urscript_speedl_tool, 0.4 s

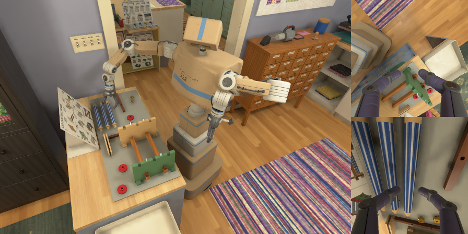R -461 1046 1193, -4 95 -30, 90 17 41, 35, tips 0 -26 146, 0 25 146. L 194 797 699, -13 99 -11, -18 -14 -97, 34, tips 0 26 146, 0 -25 147. Base. Camera 1116, 2 69 73, 100 -3 0

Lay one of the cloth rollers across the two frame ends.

speedl(in_tool([0.000, 0.001, 0.019, 0.00, 0.00, 0.00]), a=5) # right
rq_move(186) # right
set_thumb([0.000, 0.000, 0.000]) # right
set_index([0.000, 0.000, 0.000]) # right
speedl(in_tool([0.000, 0.000, 0.000, 0.00, 0.00, 0.00]), a=5) # left
rq_move(185) # left
set_thumb([0.000, 0.000, 0.000]) # left
set_index([0.000, 0.000, 0.000]) # left
set_base([0.000, 0.000, 0.000])
